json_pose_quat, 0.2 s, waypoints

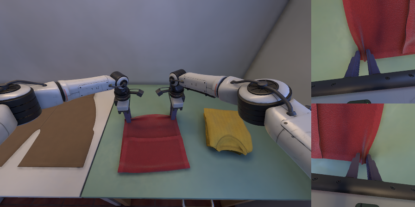R 598 -70 816, 1 0 -100, 99 14 1, 21. L 565 178 815, 0 0 -100, -99 -13 0, 20. Base. Head 3 45. Camera 150 4 1361, 71 4 -71, 5 -100 0
{"right": {"position": [0.598, -0.070, 0.816], "rotation": [0.003, 0.656, 0.754, 0.001], "gripper": 0.021}, "left": {"position": [0.565, 0.178, 0.815], "rotation": [0.001, -0.753, 0.658, -0.001], "gripper": 0.020}, "base": [0.000, 0.000, 0.000], "head": [0.052, 0.787]}

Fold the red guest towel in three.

{"right": {"position": [0.596, -0.071, 0.813], "rotation": [0.002, 0.656, 0.754, -0.001], "gripper": 0.019}, "left": {"position": [0.563, 0.178, 0.812], "rotation": [0.001, -0.753, 0.658, -0.002], "gripper": 0.018}, "head": [0.053, 0.788]}
